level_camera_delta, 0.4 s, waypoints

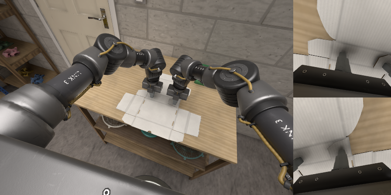R 169 643 461, 0 100 0, 93 0 -37, 0. L 34 648 517, 0 100 1, 93 0 -37, 0. Base. Head 15 52. Camera 662, 0 79 61, 100 0 0

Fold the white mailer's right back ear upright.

R508503487500499500500 L507504484499499500500
